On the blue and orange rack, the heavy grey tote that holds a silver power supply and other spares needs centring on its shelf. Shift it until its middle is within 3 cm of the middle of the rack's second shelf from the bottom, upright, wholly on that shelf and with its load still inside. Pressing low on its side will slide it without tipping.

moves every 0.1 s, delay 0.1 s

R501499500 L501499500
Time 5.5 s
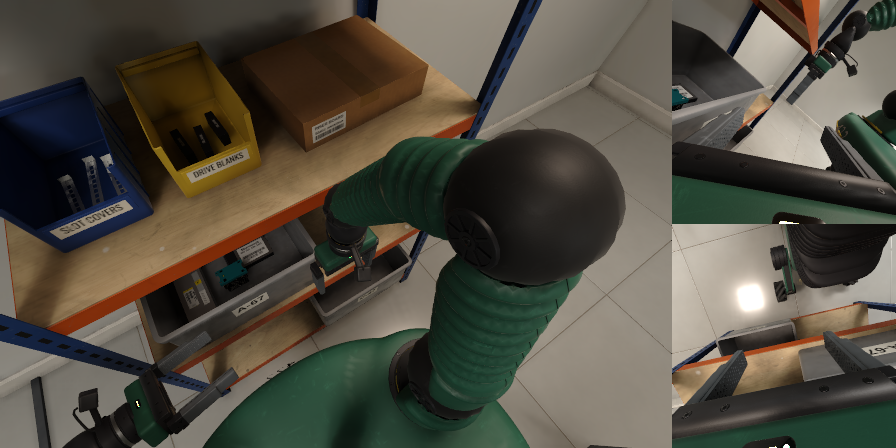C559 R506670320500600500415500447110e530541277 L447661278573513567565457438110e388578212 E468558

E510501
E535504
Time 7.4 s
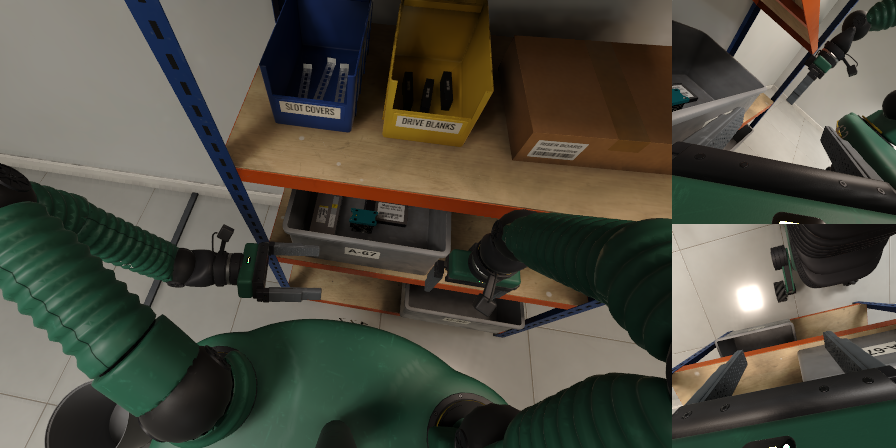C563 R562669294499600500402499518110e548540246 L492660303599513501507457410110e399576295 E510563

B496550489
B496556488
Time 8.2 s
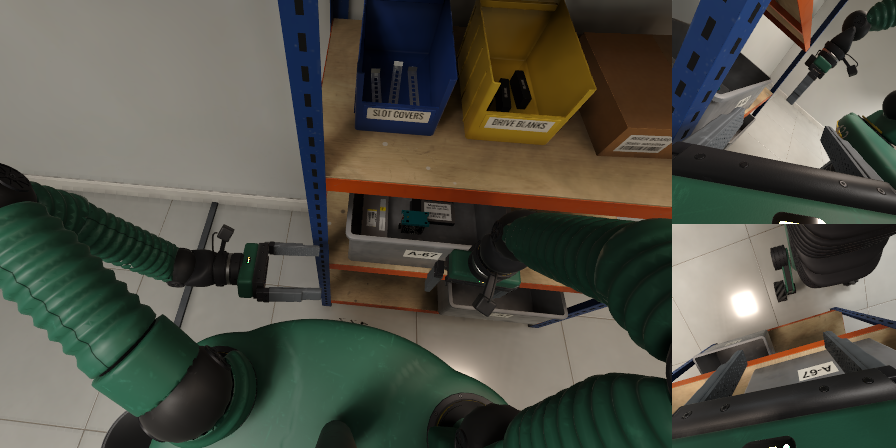C563 R565669294500600500402501518110e554540246 L494660303599512501506457410110e405576294 E510563

B499510498
hold
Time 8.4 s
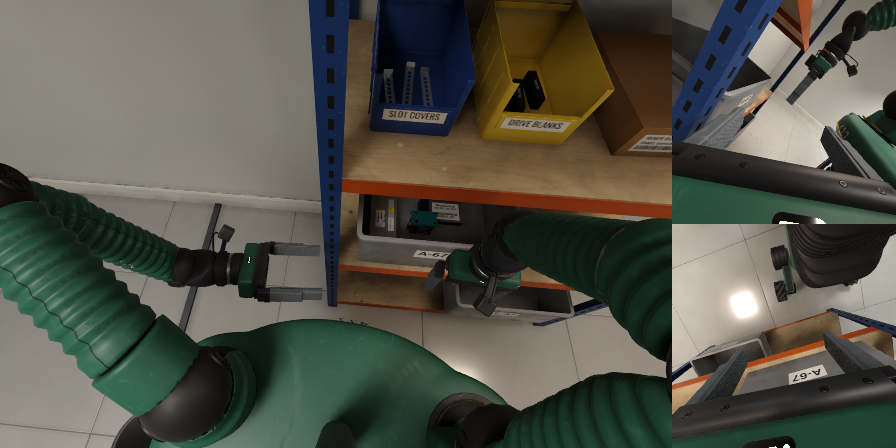C564 R566668294501600500402501518110e556540246 L495660303599512501506457410110e407576294 E510563

hold
hold
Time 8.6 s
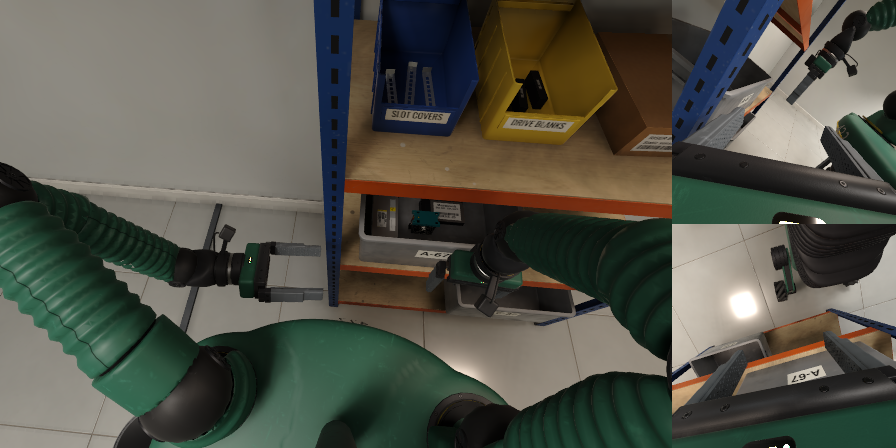C563 R566669294500600500402500518110e555540246 L495660303599512501506457410110e406576294 E510563

hold
hold
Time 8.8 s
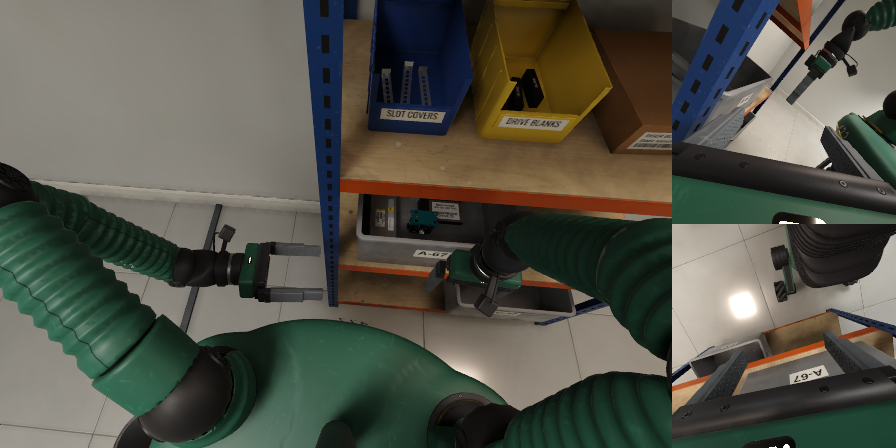C563 R564669294500600500402500518110e553540246 L493660303599513501506457410110e404576294 E510563

hold
hold
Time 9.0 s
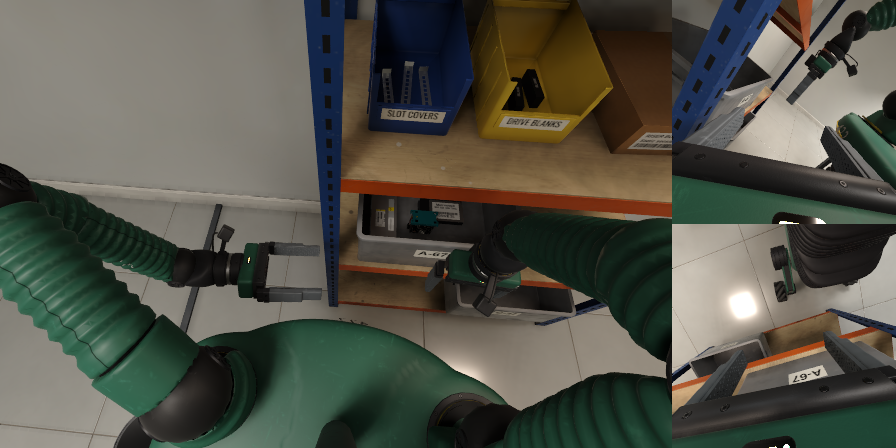C563 R564669294500600500402500518110e553540246 L493660303599513501506457410110e404576294 E510563

hold
R508501497501507504500 L487504501502501501500
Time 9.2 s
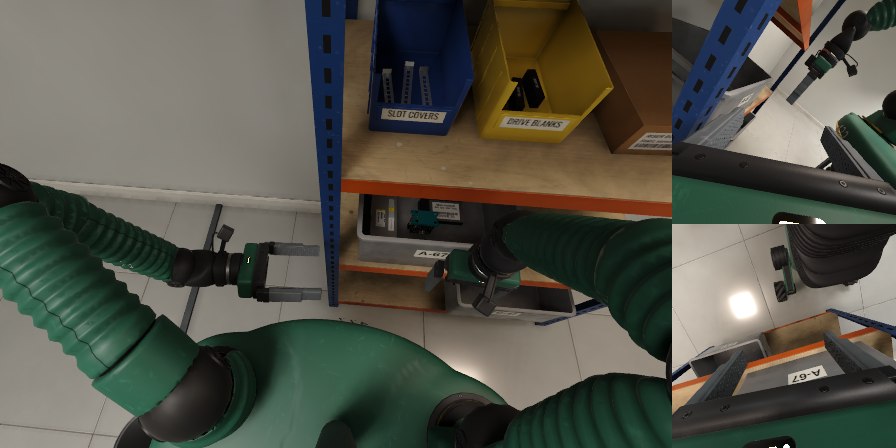C563 R564669294500600500402500518110e553540246 L493660303599513501506457410110e404576294 E510563

R515503494501514507500 L473510502503501502500
R518504493501516509500 L464515505504502502500
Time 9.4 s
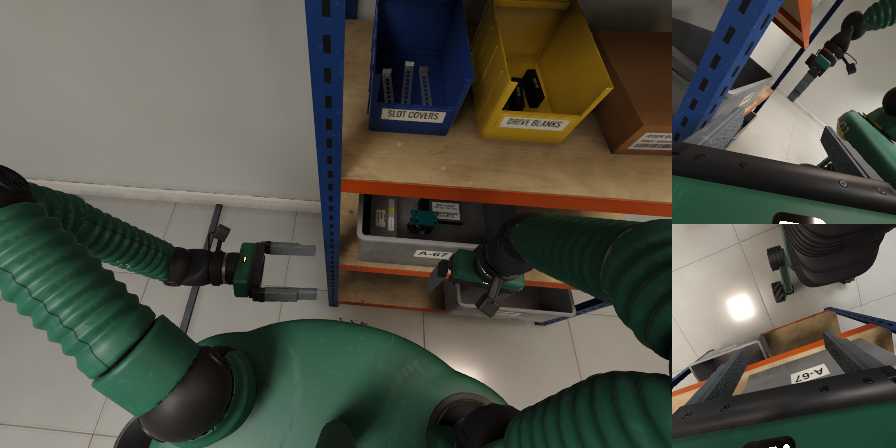C563 R567670293495600501404495528110e554540247 L487662304599514500506459409110e403577293 E510563

R517504493501516509500 L461518508505503502500
R517504494502517509500 L460522512506503503500
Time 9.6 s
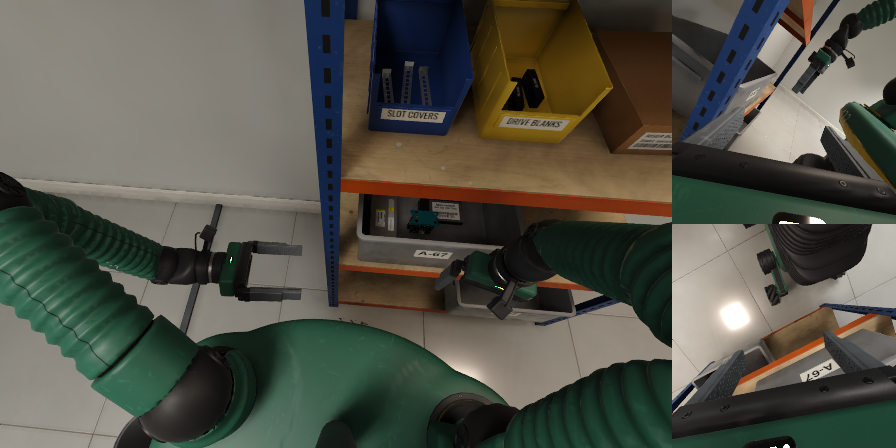C563 R570670292490599502407490536110e556540248 L481665305599515499505461408110e402578293 E510563

R517504495502517508500 L462524515507503504500
R516505496501516508500 L467526520507504504500
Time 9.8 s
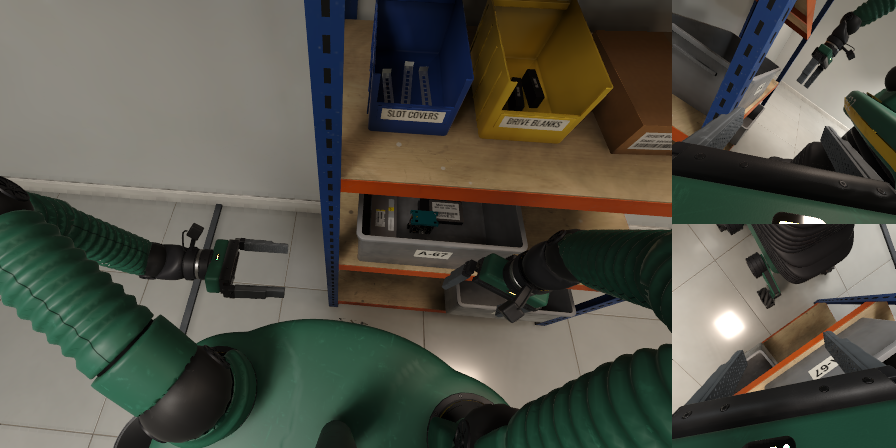C563 R573671291484599505414483548110e558541249 L472670308599517498504466406110e400581293 E510563

R515505496501516509500 L473528526508504504500
R515505497501516509500 L482529531508503504500
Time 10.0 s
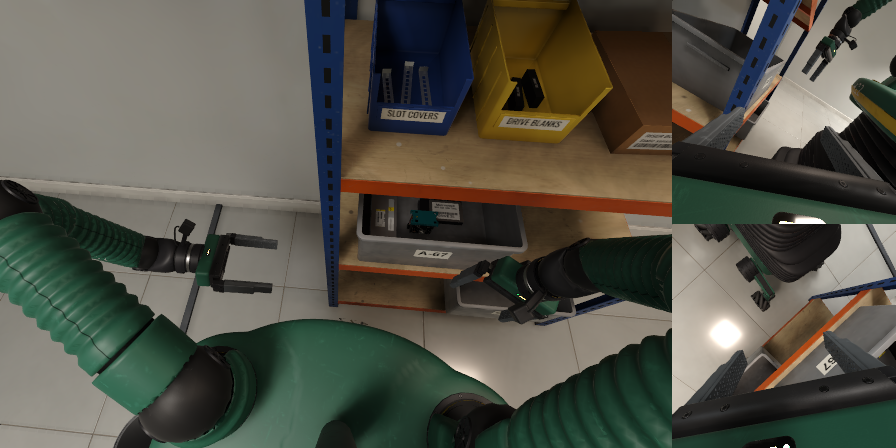C563 R576673291478597508421478557110e561542251 L465676313598520496502471404110e398585295 E510563

R515505497501516509500 L491529535508503504500
R515505497501516508500 L501527538508503504500
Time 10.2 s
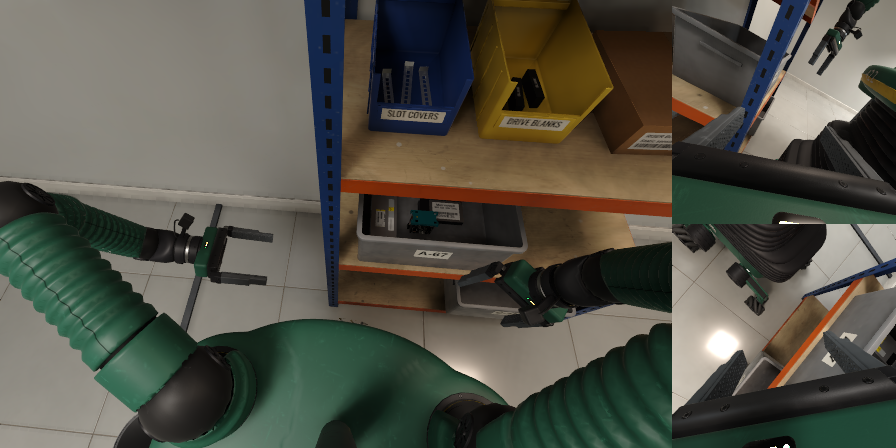C563 R579674290473596512430472566110e565543253 L462682320597522494500477403110e398591298 E510563

R514505498502516508500 L509525539508503504500
R513505499502516509500 L515523539507502504500
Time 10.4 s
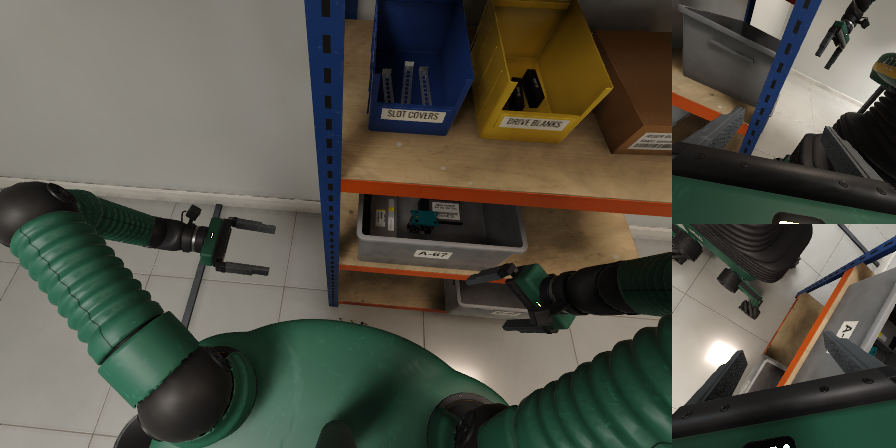C563 R582675289469594516441468574110e569544255 L463688328597525493497482402110e399597302 E510563

R513505499501517509500 L520521539506502504500
R512506499501517509500 L524520538506502504500
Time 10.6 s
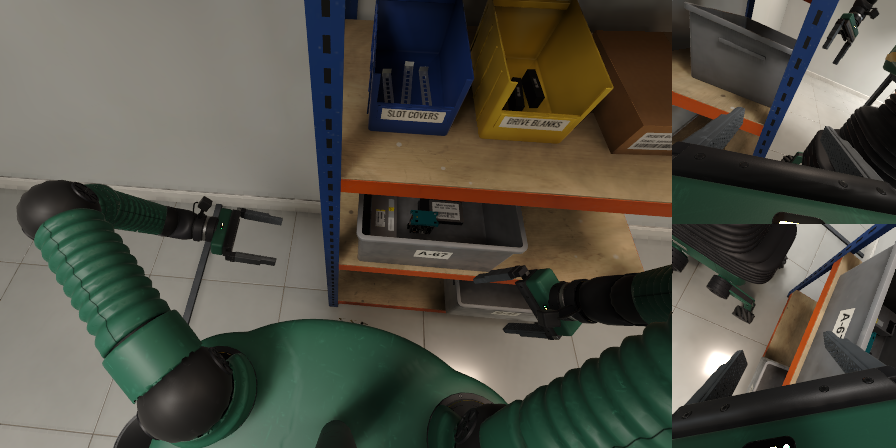C563 R585677289465591521453463580110e573546256 L466693336596527492495487401110e402603306 E510563

R512506500502516509500 L526518537506501504500
R512506501502516508500 L528516536505501503500
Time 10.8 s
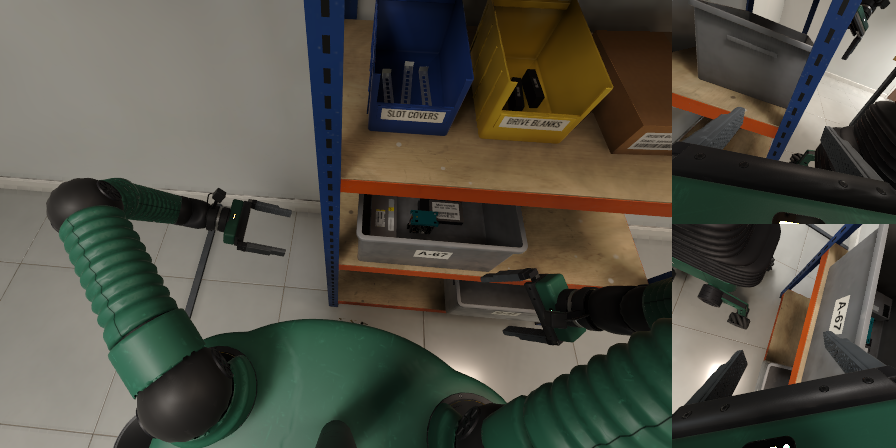C563 R588678289461588528469459586110e580550258 L472699346595531491493491401110e409610312 E510563

R511506501501516508500 L530515536505501503500
R510506501501516509500 L531515535505501502500
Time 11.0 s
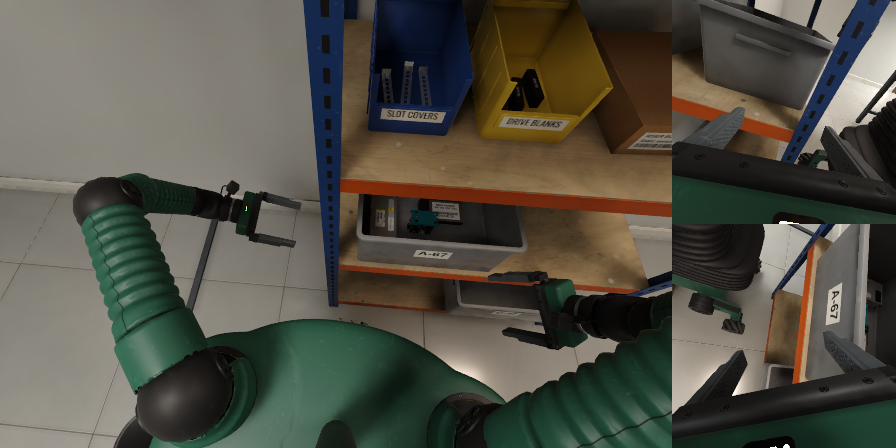C563 R590680290460586532479457588110e582551258 L477701352594532490492493401110e411613314 E510563

R510506502502516509500 L532513533505501502500
R509506503502517509500 L529511529504500502500
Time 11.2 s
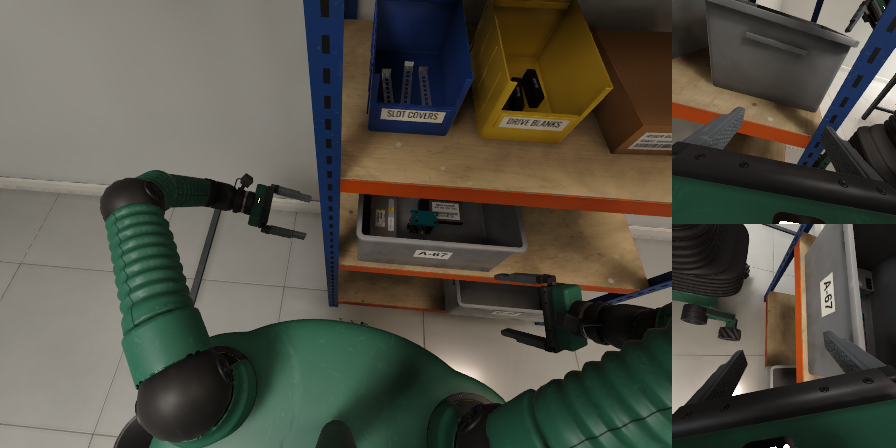C563 R592681290458583538492455589110e586553259 L483705359594534490491497401110e417618317 E510563

R508506503501516508500 L524508523503500502500
R505503501501509505500 L514504513
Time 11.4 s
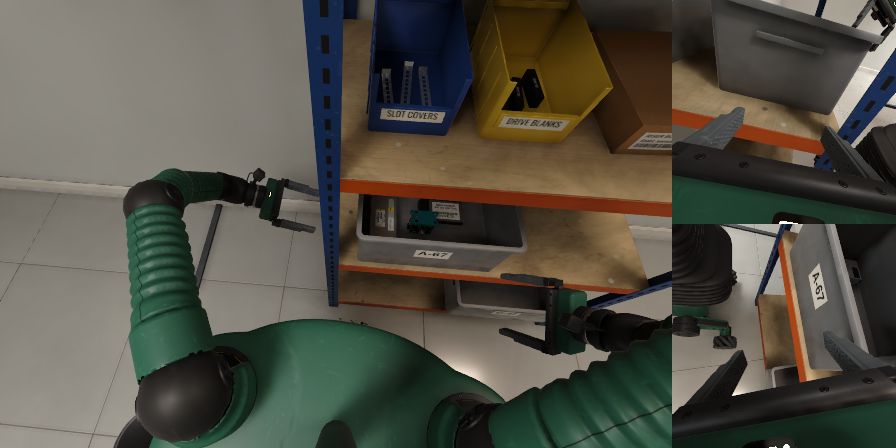C563 R594683291458579545510455589110e592557259 L490708366593535490490499401110e425625321 E510563

R502500500501503501500
L500499501
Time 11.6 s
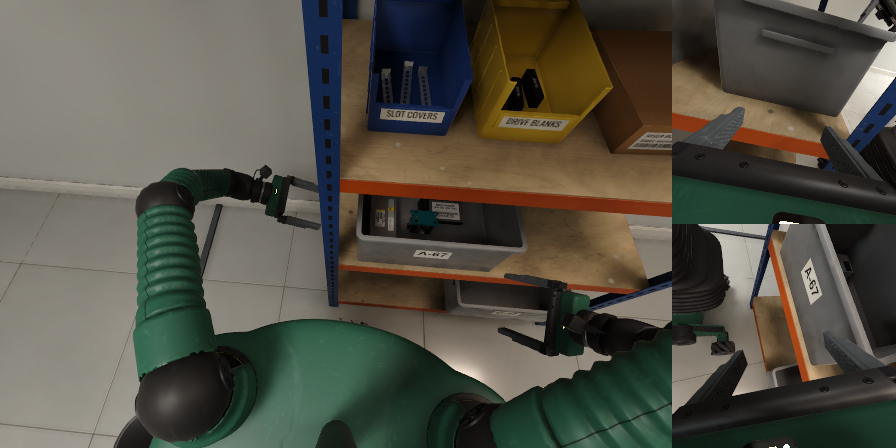C563 R595684291458578547513454588110e593558259 L491708367593536490489500401110e425626321 E510563

R499498499
hold
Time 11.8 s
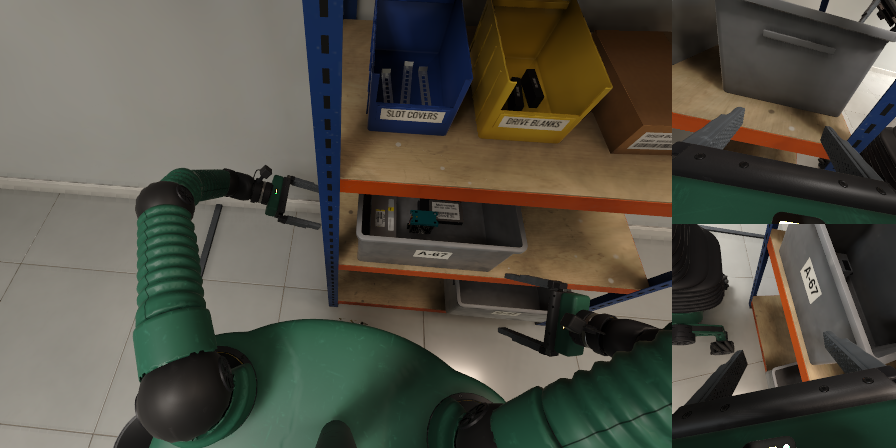C563 R595684291459578547513454588110e593558259 L491708367593536491490500401110e426626321 E510563

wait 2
R499498499 L499497499
R499497499
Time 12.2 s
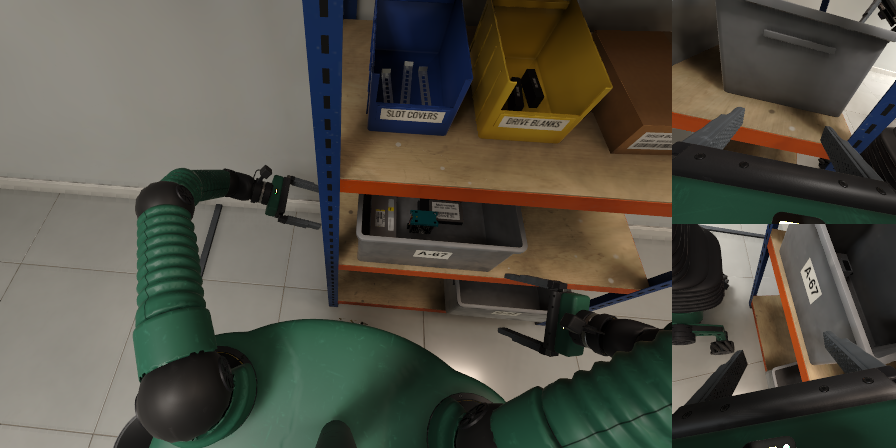C563 R595684291459578547513454588110e593558258 L491708367593536491490500400110e425625321 E510563

hold
hold
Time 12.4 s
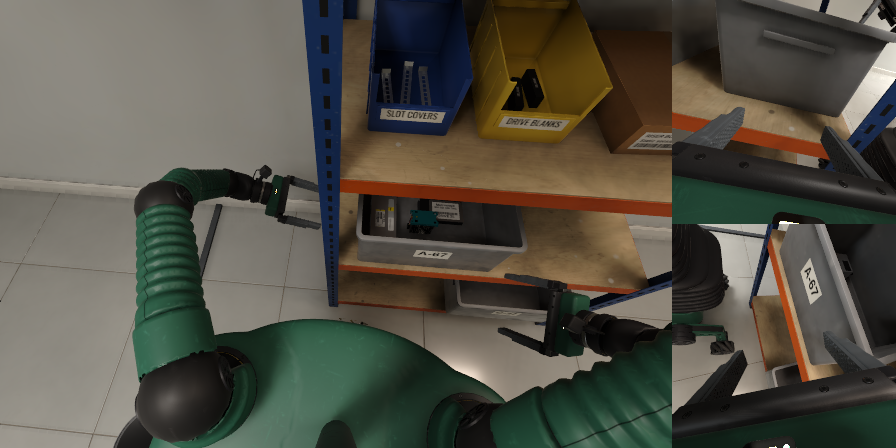C563 R595683291459578547513454588110e593557258 L491708367593536491490500400110e425625321 E510563

R499499499
hold
R500501498500504502500 L509498499
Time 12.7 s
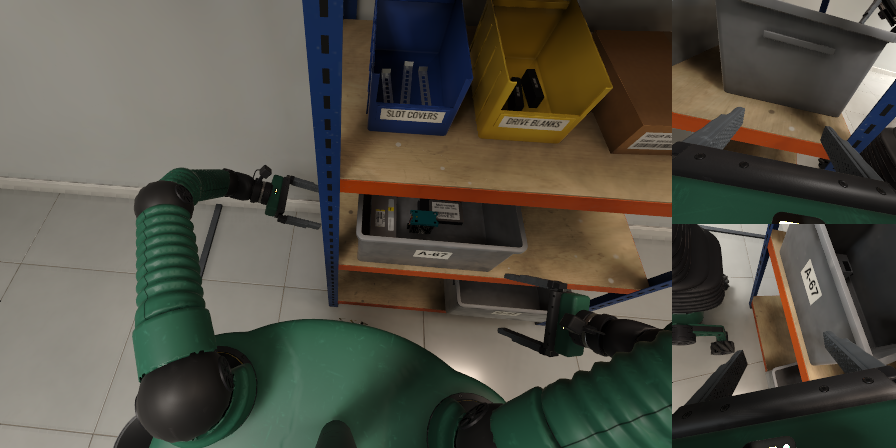C563 R594683291459578547513454588110e593557258 L491708367593536491490500400110e425625321 E510563

R501505496500510506500 L524498498
R502508495501515508500 L539499497
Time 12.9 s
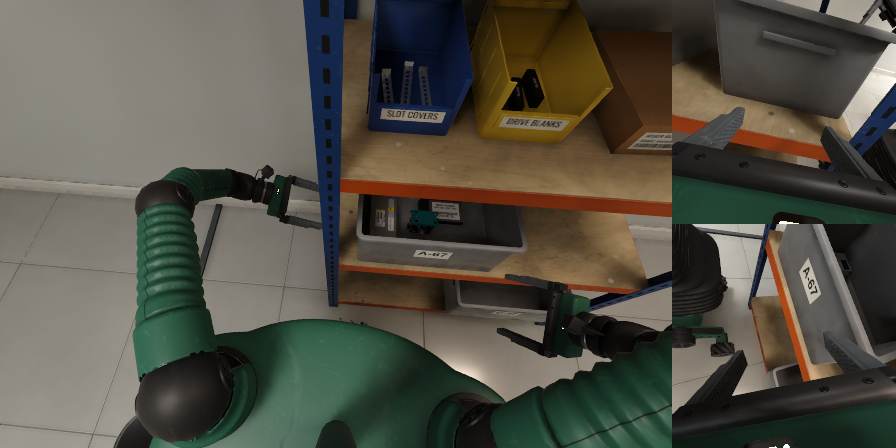C563 R595684291459577548517454587110e594558258 L494708367593536491490500400110e426625321 E510563

R503509496502516509500 L547499496
R502509497502516509500 L544499496
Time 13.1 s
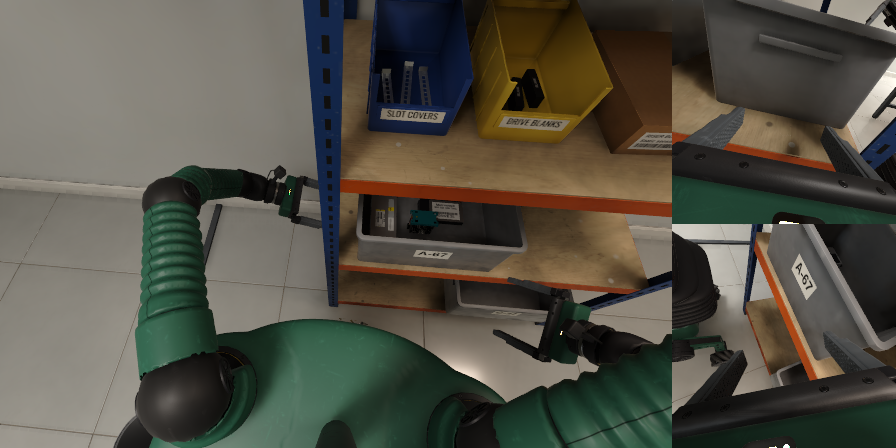C563 R595686290460574554530455584110e597560257 L503708366593536491490500401110e429624322 E510563

R502509499501516508500 L535499497
R502509500501517508500 L526499498
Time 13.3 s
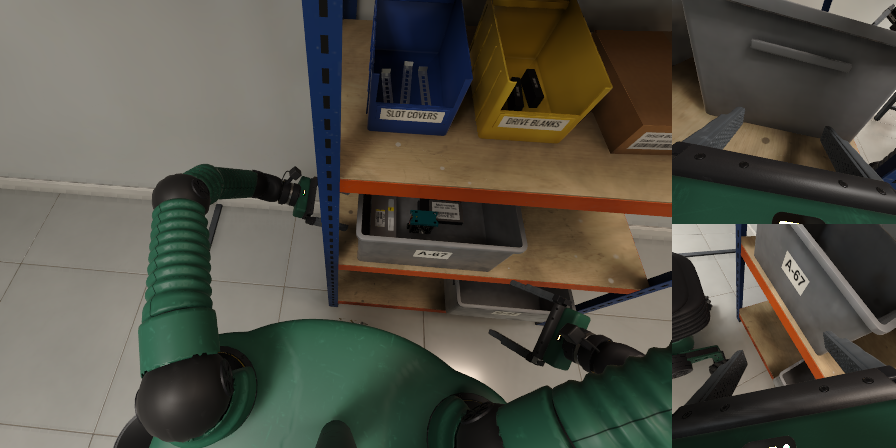C563 R595688289462571560543457579110e601564256 L512708365593536490490500401110e433624323 E510563

R503509501501517509500 L520498499
R503509503501516509500 L521498499
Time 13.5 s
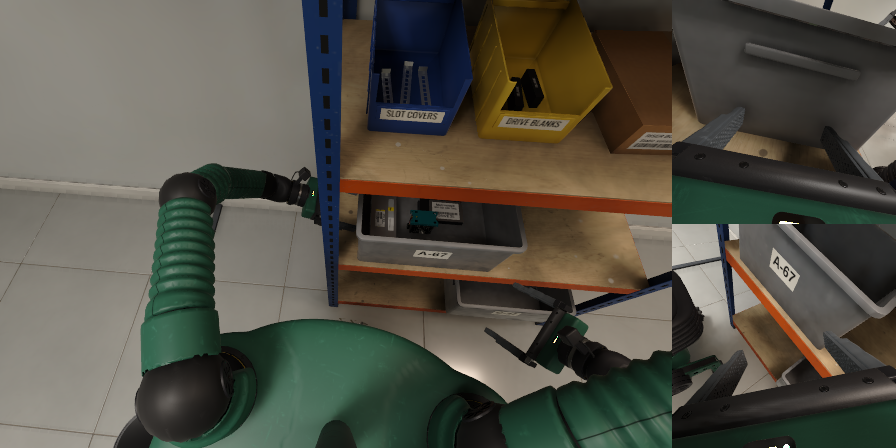C563 R596691290465568565556459573110e605567255 L517708365593536491490500401110e436624324 E510563

R503508505502516508500 L526498498
R504509505502517508500 L533499498
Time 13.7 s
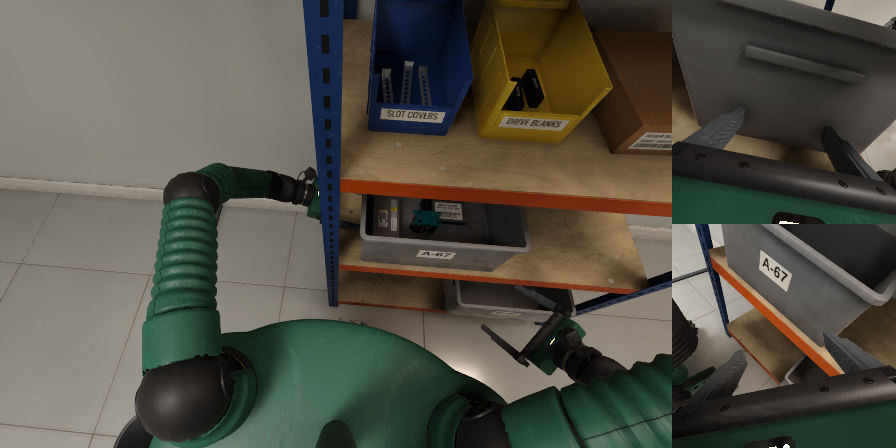C563 R597693291470564570569464563110e610572253 L523708365593536491490500400110e439624325 E510563

R504509506501517509500e512518499 L535498499
R504509508501516509500 L537498499
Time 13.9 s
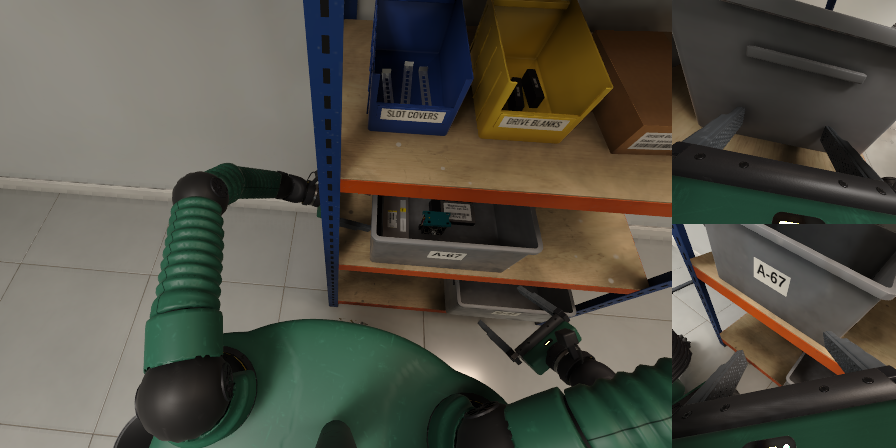C563 R598696293475562574579468553110e613576253 L531708365593536491490500400110e443625325 E510563

R504509510501516508500 L537498498
R505509511502516508500 L538498498
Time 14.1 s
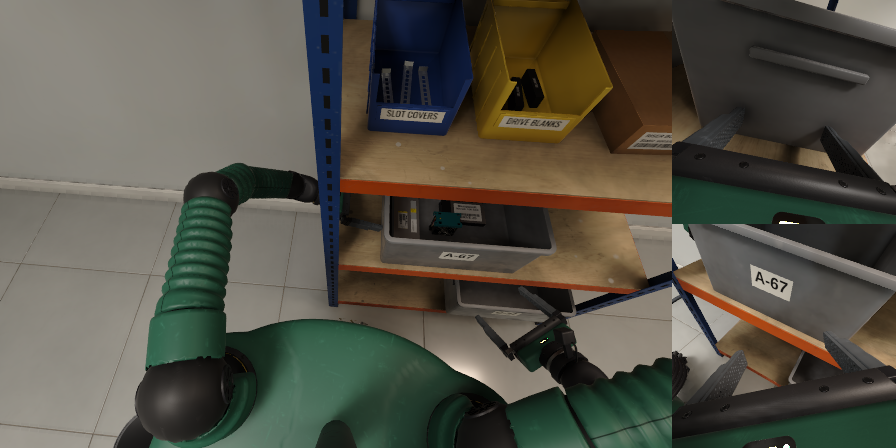C563 R599697294478560577584472546110e614578253 L537708365593536491490500400110e445625325 E510563

R505509511501517508500 L537498498
R505509513501517509500 L536498499
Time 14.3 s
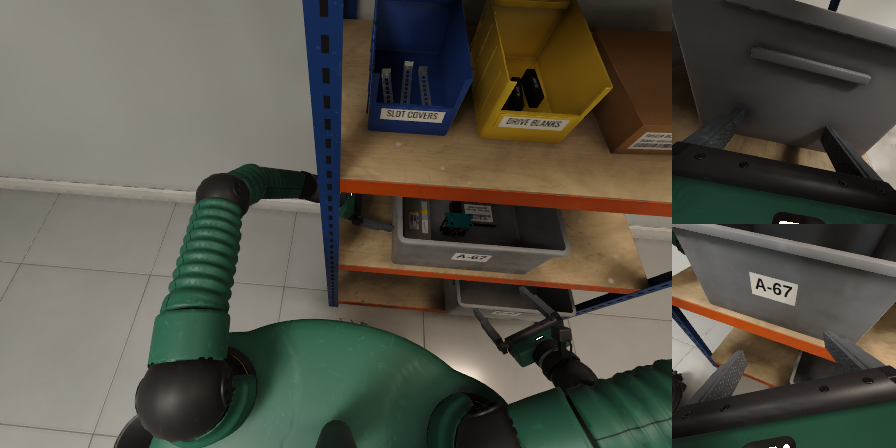C563 R600700297486558580592478532110e617584252 L546708365593536491490500400110e452627326 E510563

R504509515501516509500 L535498499
R505509516502516508500 L532499498
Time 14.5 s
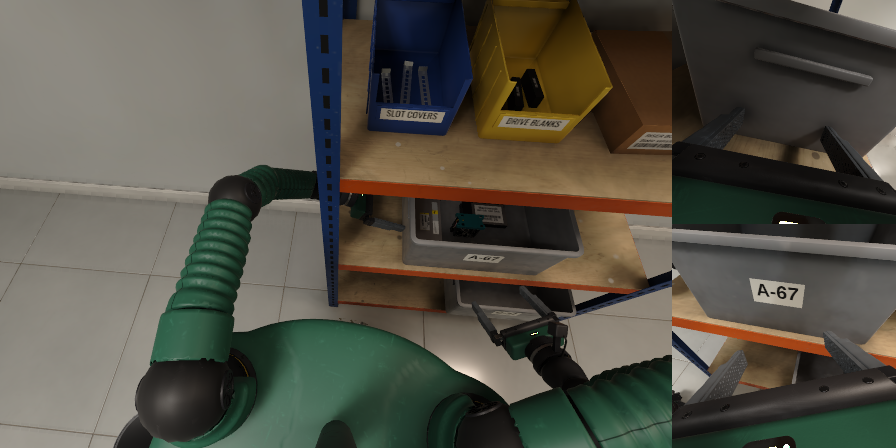C563 R601703301492556582597485520110e619587253 L554708365593536491490500400110e458629325 E510563

R505509517502516508500 L526498499
R505509518501517508500 L516498499
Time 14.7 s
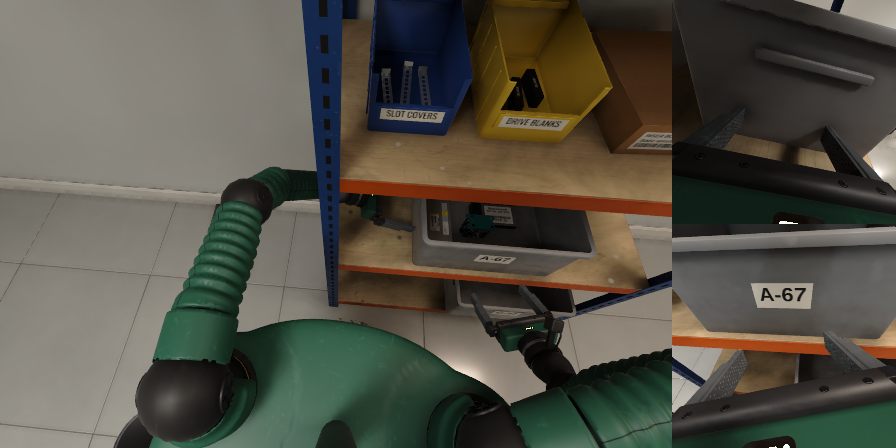C563 R602705305498555584599491508110e620591253 L560708364593536491490500400110e462630325 E510563

R505509520501517508500 L507498499
R504507516501513506500
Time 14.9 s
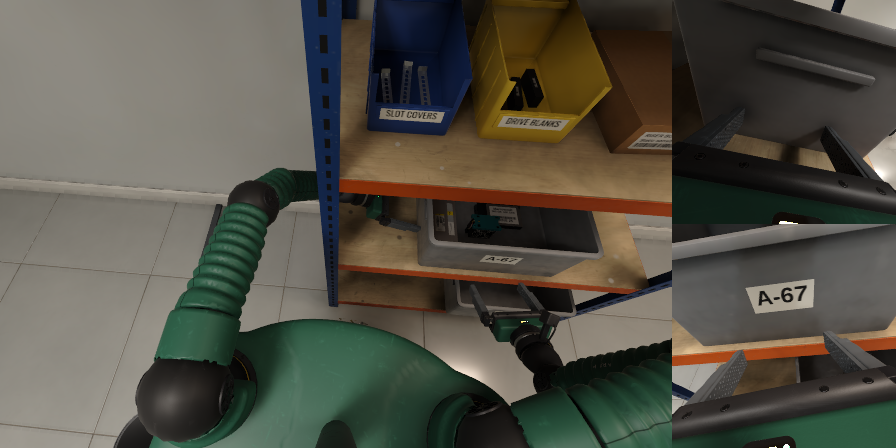C563 R603707308504555584600496498110e620593254 L561708364593536491490500400110e463631324 E510563

R502502507500506503500
hold
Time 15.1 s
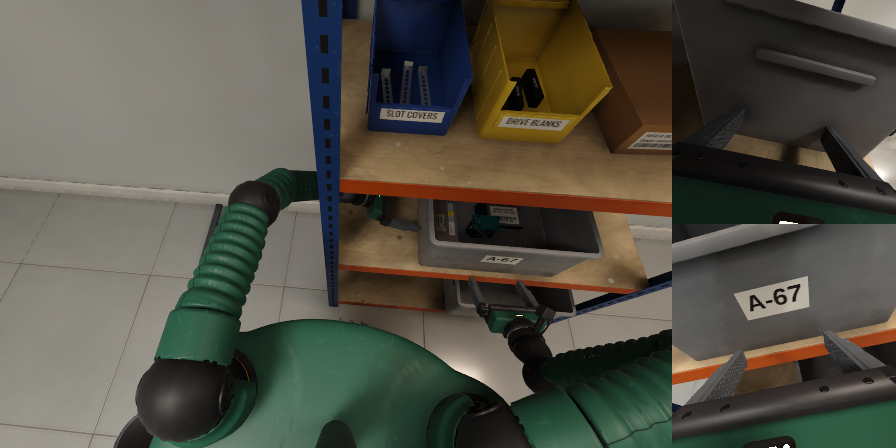C563 R604708311508554583599500490110e621596255 L561708364593536491490500400110e463631324 E510563

R499498499
hold
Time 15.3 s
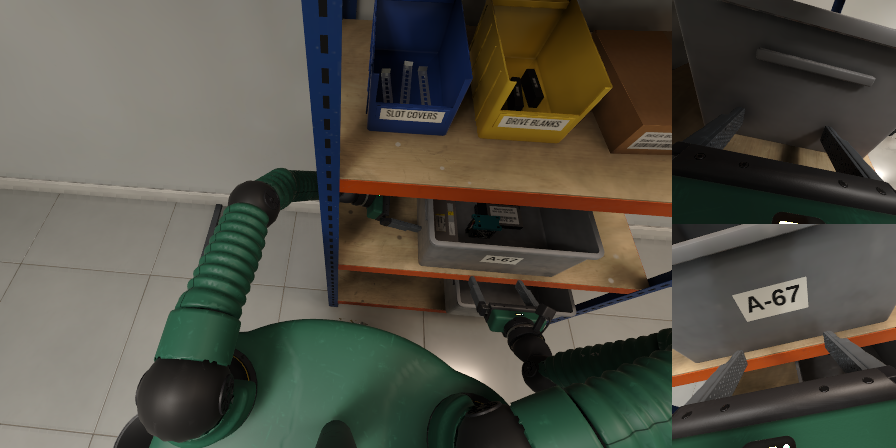C563 R604708311508555583599500490110e621596255 L561708364593536491490500400110e463631324 E510563

R500499506 L491497501
R502499517 L475495502
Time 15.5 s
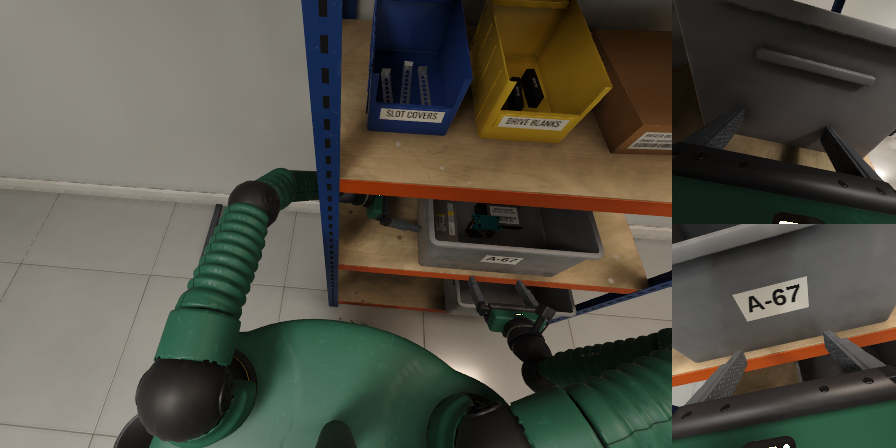C563 R604708311508555583599500490110e621596255 L561708364593536491490500401110e463631324 E510563

R502498523 L459494503
R501498521 L449493504
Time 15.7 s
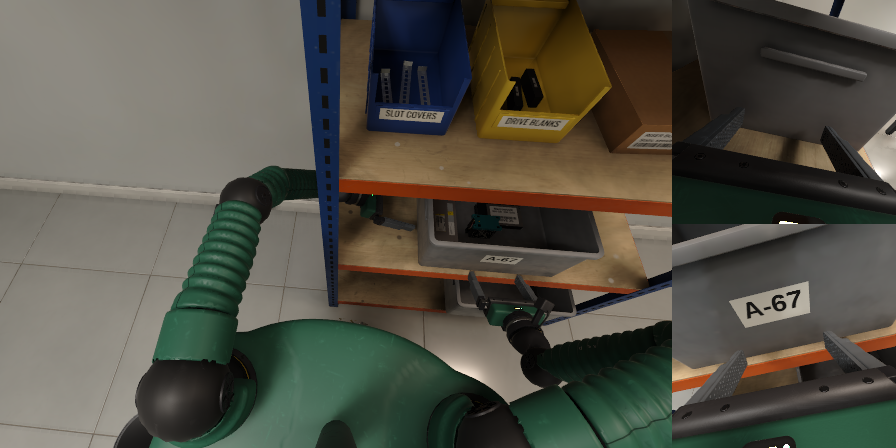C563 R605709317508555583600500490110e619596258 L552707365593536491491500400110e456628325 E510563

R501498519 L445492504
R501498520501500499500 L444492504
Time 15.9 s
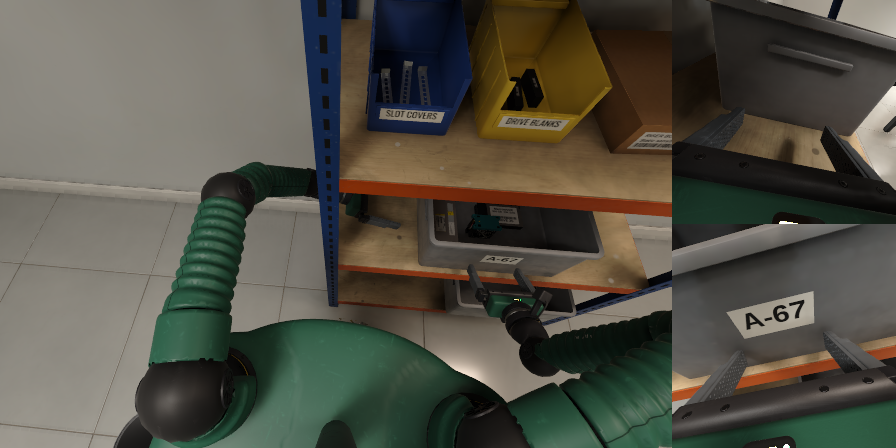C563 R605709321508555583600500490110e619596261 L541706366593536491491500400110e448625326 E510563

R502497525 L444492504
R502498529500500500500 L444493504
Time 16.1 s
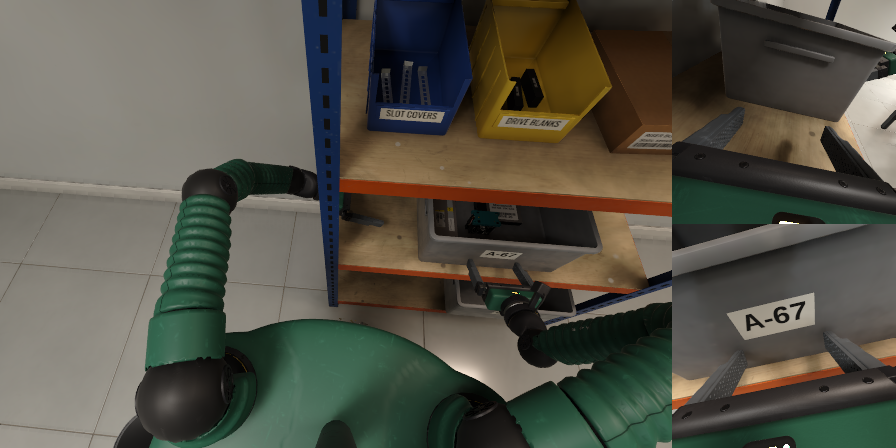C563 R606709326508554584600500490110e618596263 L529704368593536492491500400110e442622326 E510563

R503498529 L444492504
R502498524 L444492504
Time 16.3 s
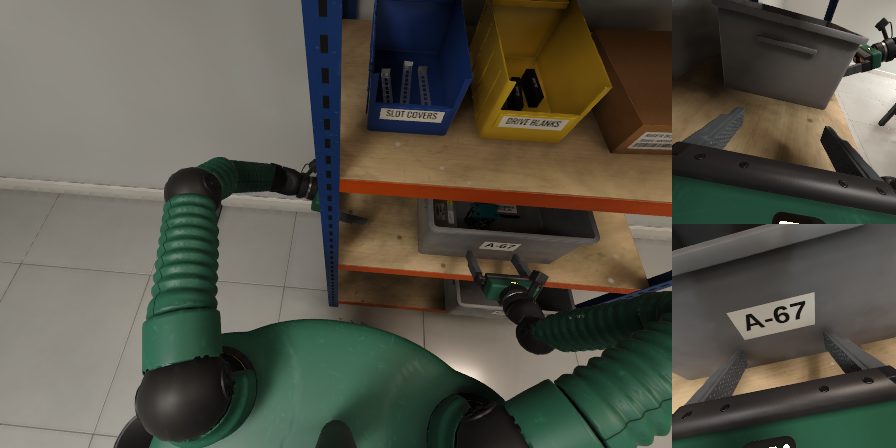C563 R606709332508554584600500490110e616595266 L517703369593536491491500400110e436621324 E510563

R501498515 L449493504
R500498507 L456494503
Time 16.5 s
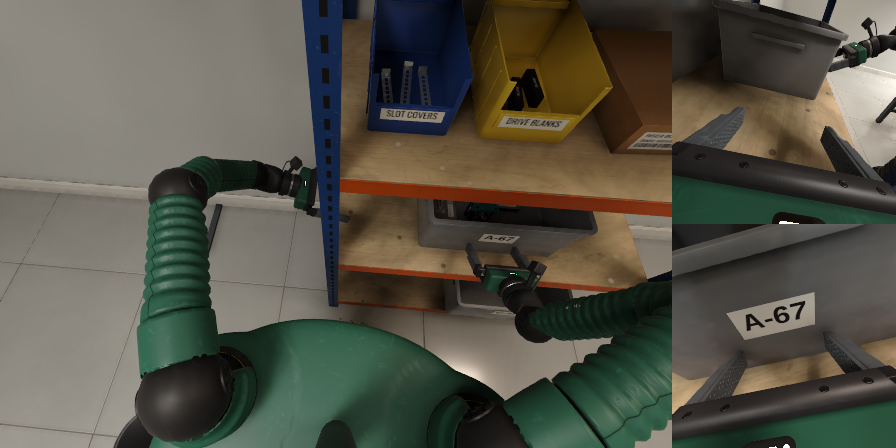C563 R607709335508554584600500490110e616595267 L509702369593536491491500400110e433620324 E510563

L469495502
L485497501
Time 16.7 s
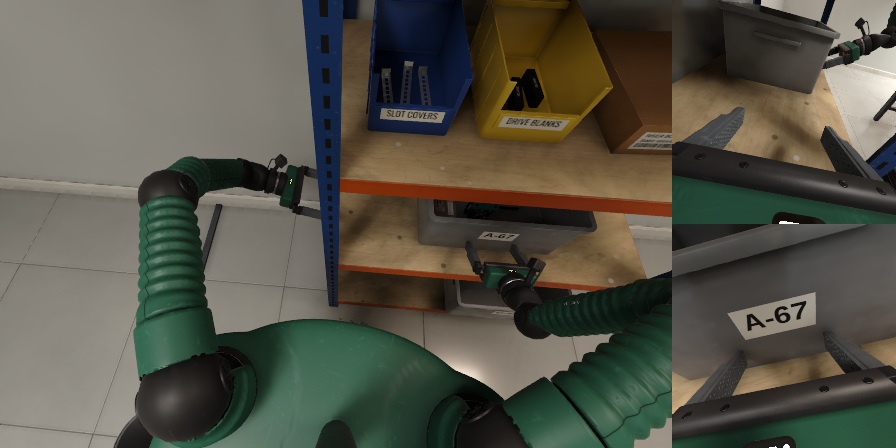C563 R607709336508554583600500490110e615595267 L500701370593536491491500400110e429620323 E510563

hold
hold
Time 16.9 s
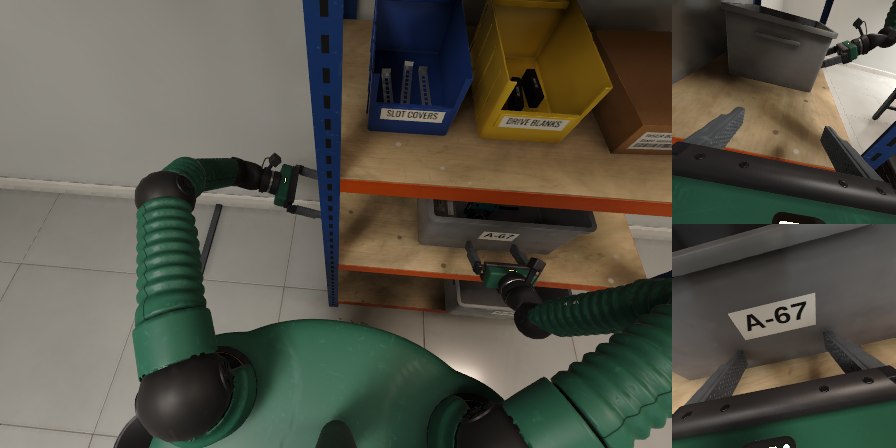C563 R607709336508554583600500490110e615595268 L498700371593536491490500400110e428620322 E510563

R499496488
R497494475
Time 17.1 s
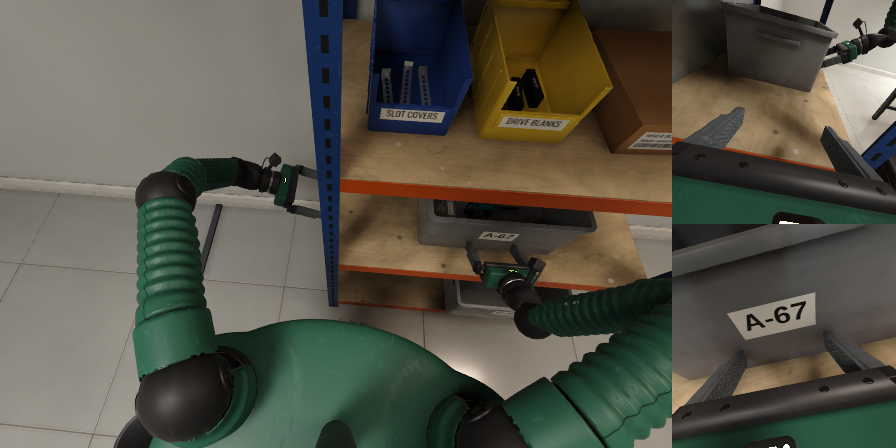C563 R607708336508554584600500490110e615595267 L498701371593536491490500400110e428620322 E510563

R497491463499500500500
R496488458
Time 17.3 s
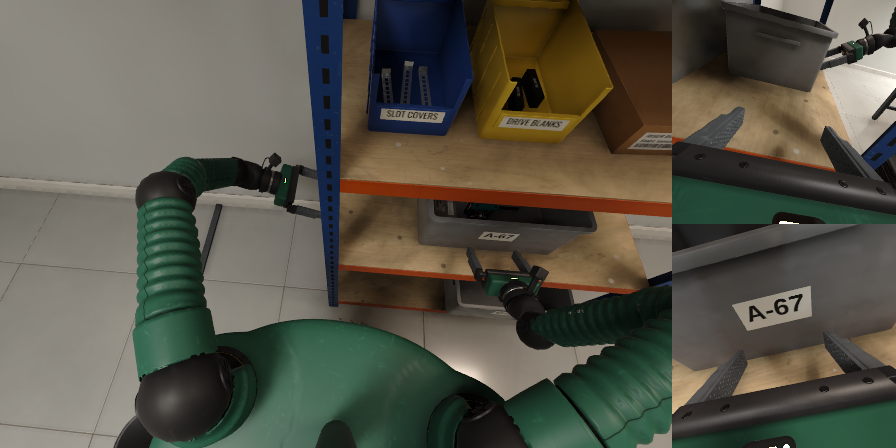C563 R606707327508555583600500490110e616593263 L498701371593536491490500400110e428620322 E510563

R496484458499500500500
R496483460498500500500
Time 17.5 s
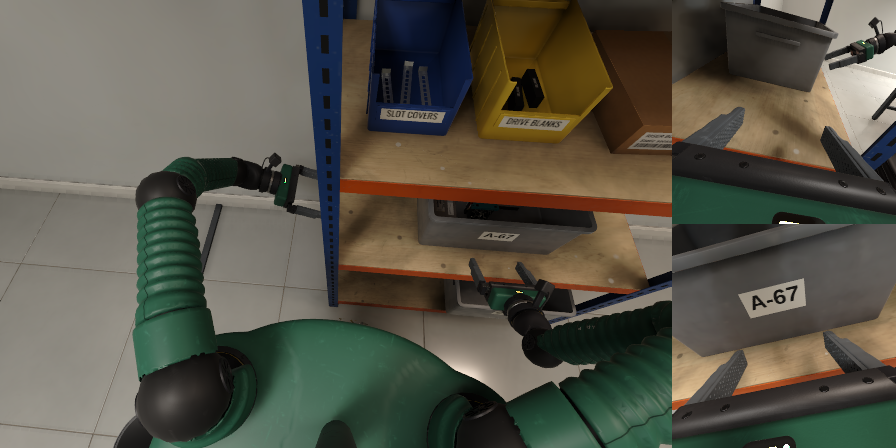C563 R605704318509556583599500490110e617589259 L498701371593536491490500400110e428620322 E510563

R496484465
R497486473
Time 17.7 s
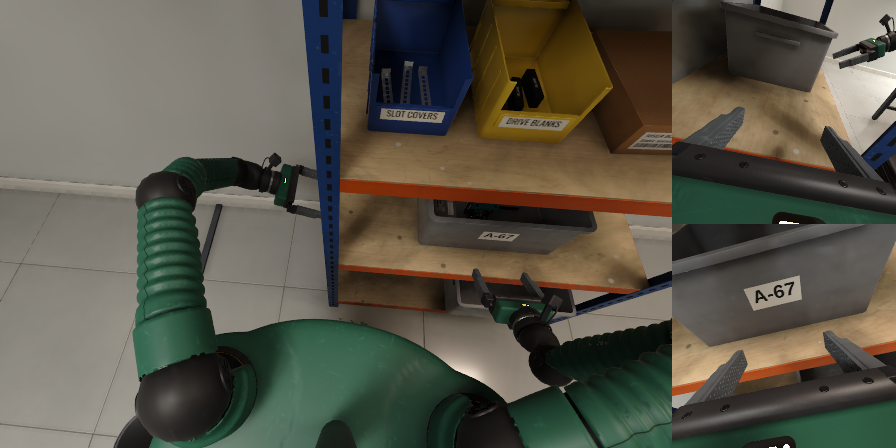C563 R605701312509557582599499490110e617587257 L498701371593536491490500400110e428620322 E510563

R498491485500500501500
hold
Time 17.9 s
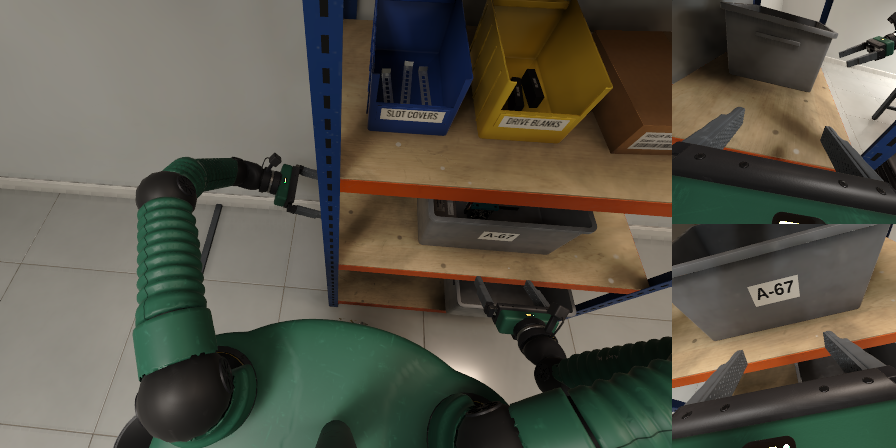C563 R604698307509557582599500490110e617584253 L498701371593536491490500400110e428620322 E510563

hold
hold
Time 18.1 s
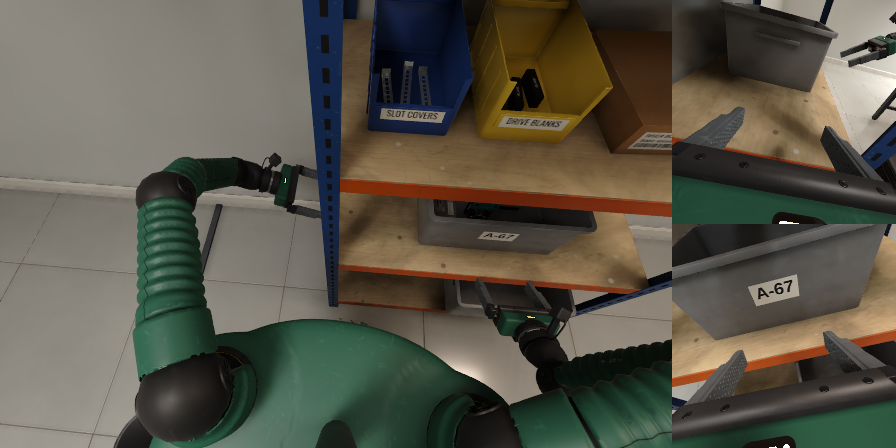C563 R604698307508557582599500490110e617583252 L498701371593536491490500400110e428620322 E510563

hold
hold
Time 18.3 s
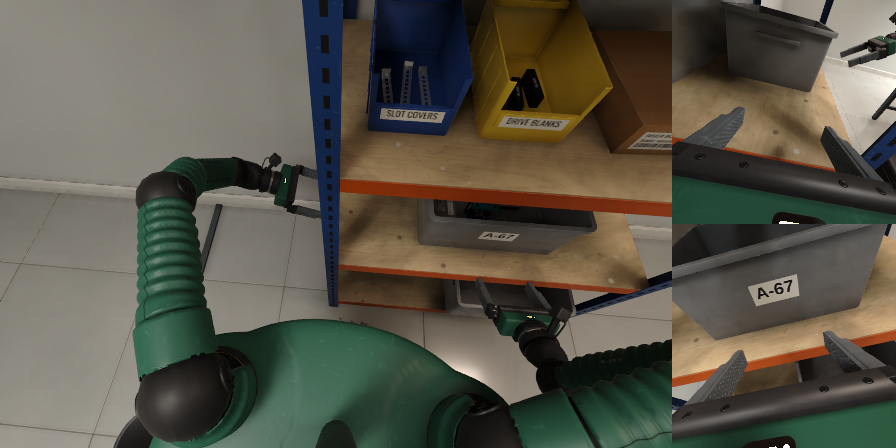C563 R604698307508557582599500490110e617584252 L498701371593536491490500400110e428620322 E510563

hold
hold
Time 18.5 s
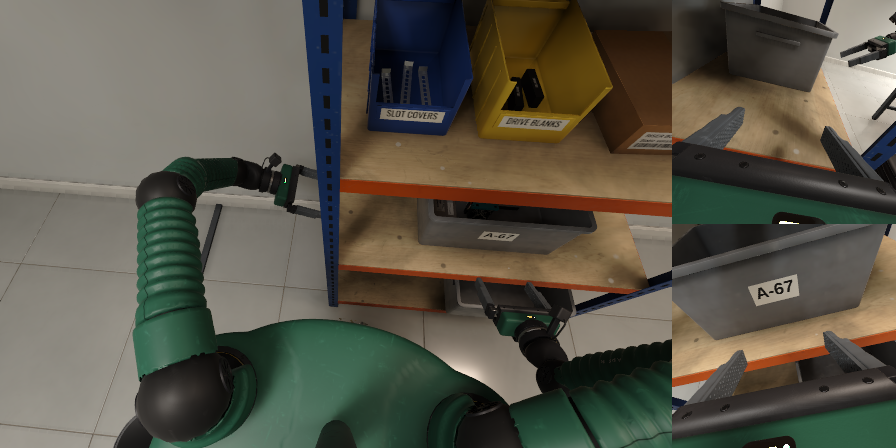C563 R604698307508557582599500490110e617584252 L498701371593536491490500400110e428620322 E510563

hold
hold
